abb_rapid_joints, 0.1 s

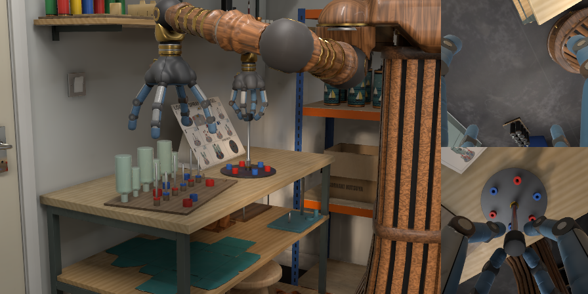R joints 83 92 -84 127 95 -94 -130, 497 -421 1052, -1 0 -100, -100 10 1, 45, tips 0 -32 179, 33 0 179, 1 32 179, -32 0 179. L joints 84 96 -75 123 103 -99 130, 503 446 1135, 0 0 -100, 0 -100 0, 195, tips 0 110 179, 110 0 179, 0 -110 179, -110 0 179. Torso joints 310. Base. Camera -25 1847 1357, 27 -95 -18, -96 -27 0
T_ROB_R: MoveAbsJ [83.2,91.5,-83.7,127.4,95.4,-94.3,-130.1], vmax, fine, tool0;
T_ROB_R: g_MoveTo 44.7;
T_ROB_R: Set_thumb [0.0,-31.8,178.6];
T_ROB_R: Set_index [32.6,0.3,179.1];
T_ROB_R: Set_middle [0.5,32.5,179.1];
T_ROB_R: Set_ring [-32.4,0.5,179.1];
T_ROB_L: MoveAbsJ [84.2,96.0,-75.1,122.9,103.3,-99.1,130.5], vmax, fine, tool0;
T_ROB_L: g_MoveTo 195.4;
T_ROB_L: Set_thumb [0.0,109.7,178.8];
T_ROB_L: Set_index [109.8,0.0,178.8];
T_ROB_L: Set_middle [0.0,-109.7,178.9];
T_ROB_L: Set_ring [-109.8,0.0,178.8];
Set_torso [309.5];
Set_base [0.0,0.0,0.0];

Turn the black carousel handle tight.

T_ROB_R: MoveAbsJ [83.4,90.8,-83.5,127.7,94.7,-94.5,-144.9], vmax, fine, tool0;
T_ROB_R: g_MoveTo 45.0;
T_ROB_R: Set_thumb [0.0,-31.9,178.6];
T_ROB_R: Set_index [32.4,0.3,179.2];
T_ROB_R: Set_middle [0.5,32.3,179.2];
T_ROB_R: Set_ring [-32.3,0.5,179.2];
T_ROB_L: MoveAbsJ [84.3,95.9,-75.2,122.9,103.1,-99.1,130.5], vmax, fine, tool0;
Set_torso [310.7];
